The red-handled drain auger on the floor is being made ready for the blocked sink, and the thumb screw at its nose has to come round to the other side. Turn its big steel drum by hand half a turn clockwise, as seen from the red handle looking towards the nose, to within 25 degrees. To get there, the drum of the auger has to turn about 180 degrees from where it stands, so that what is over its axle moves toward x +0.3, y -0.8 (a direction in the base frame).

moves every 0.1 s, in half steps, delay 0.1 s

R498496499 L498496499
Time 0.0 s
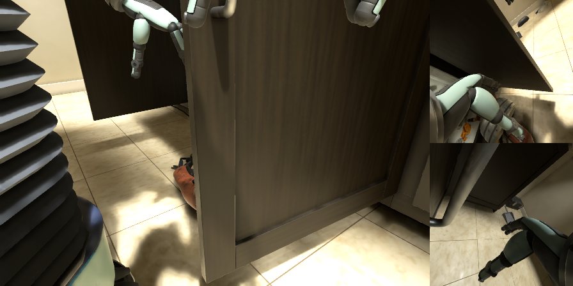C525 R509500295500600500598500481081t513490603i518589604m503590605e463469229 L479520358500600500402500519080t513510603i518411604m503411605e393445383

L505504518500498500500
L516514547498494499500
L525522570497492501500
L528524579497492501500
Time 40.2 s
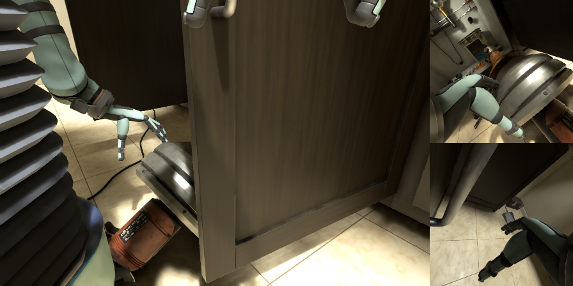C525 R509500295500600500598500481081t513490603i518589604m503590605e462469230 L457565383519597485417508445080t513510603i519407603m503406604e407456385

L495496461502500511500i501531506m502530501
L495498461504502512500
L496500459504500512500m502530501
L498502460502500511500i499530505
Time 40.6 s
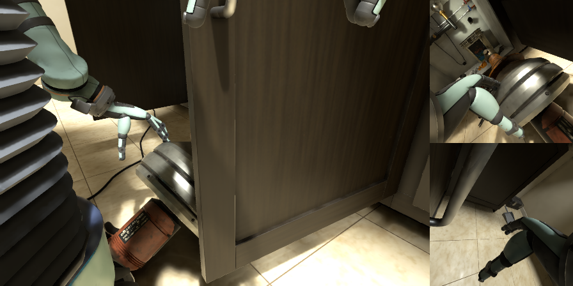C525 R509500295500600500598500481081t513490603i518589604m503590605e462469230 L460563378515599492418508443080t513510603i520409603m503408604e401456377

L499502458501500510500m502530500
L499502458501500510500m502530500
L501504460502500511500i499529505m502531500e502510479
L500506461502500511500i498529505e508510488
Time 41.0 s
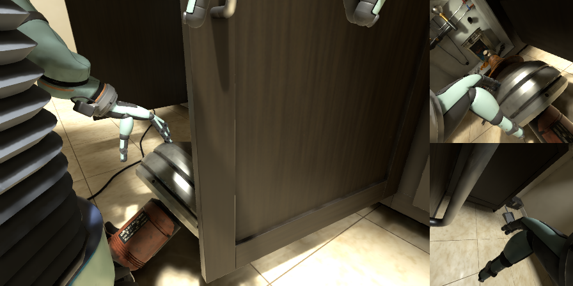C525 R509500295500600500598500481081t513490603i518589604m503590605e462469230 L463561373512599498420508440080t513510603i520410604m503409604e400458371

L500508461502500511500e510512492
L501506467499500512500m503531500e513510499
L512494479498500511500i498529505e515504517
L517482497e512498529
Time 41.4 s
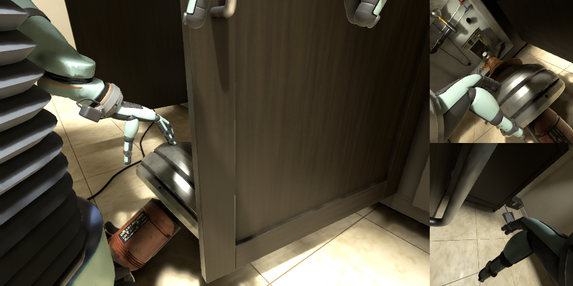C525 R509500295500600500598500481081t513490603i518589604m503590605e462469230 L467559370507600502422507438080t513510603i519416606m503415605e402459371

L499474512493504503500m503525500
L478470526489508498500i499515501m501517499
L462486546485510490500i499508500m500511499
L459502564481512485500i500483498m498486501
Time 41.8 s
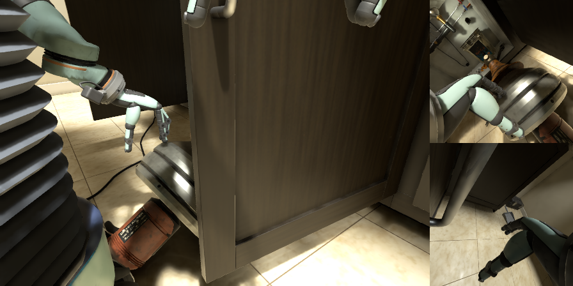C525 R509499295500600500598500481081t513490603i518589604m503590605e463469230 L464555376510599495419506442060t513510603i517438609m506438605e399454378

L456516565480512487500i501475496m498478501
L463526555482510490500i501477496m498479500
L475530548483510489500i501487496m499485498
L481530550485508487500i500493498
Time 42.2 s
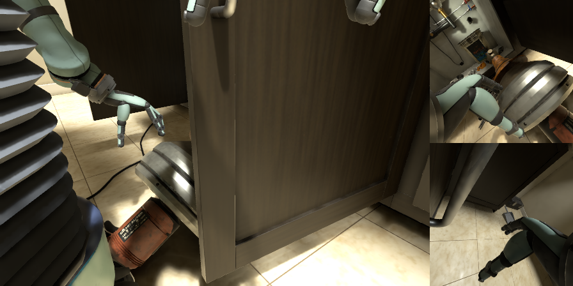C525 R509499295500600500598500481081t513490603i518589604m503590605e463469229 L456561388518596481414506449080t513510603i518415605m504415606e406451390

L486530546485508490500
L490534539487508491500
L494540537488508489500
L500532529488506492500
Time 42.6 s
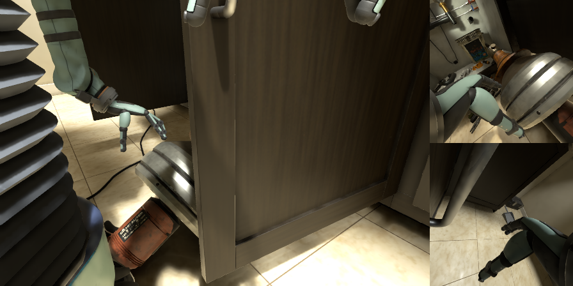C525 R509500295500600500598500481081t513490603i518589604m503590605e463469229 L454569397525592469412509454080t513510603i518411604m504410605e424461391

L504514512495504497500
L501502503
hold
hold
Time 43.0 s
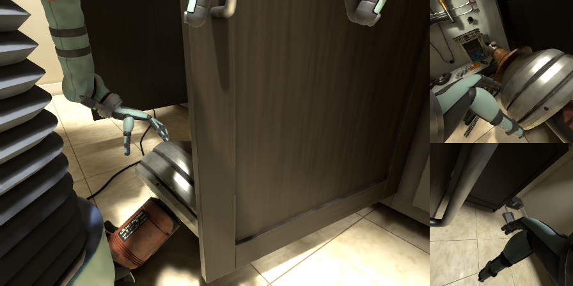C525 R509500295500600500598500481081t513490603i518589604m503590605e463469229 L455571399526590466411509456080t513510603i518411604m504410605e429466387

L503504485502498504500
L504508469504498505500
L492510468503500502500
L479514474
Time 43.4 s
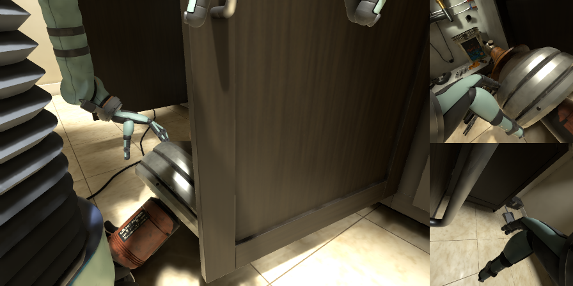C525 R509500295500600500598500481081t513490603i518589604m503590605e463469229 L455573395525592469411508455080t513510603i516407603m504409605e427465386

L478516475i502504502
L478514475501502503500i502509504m499507502
L482506473503500507500i502514506m499512503
L490494469503498509500i503518508m500516504
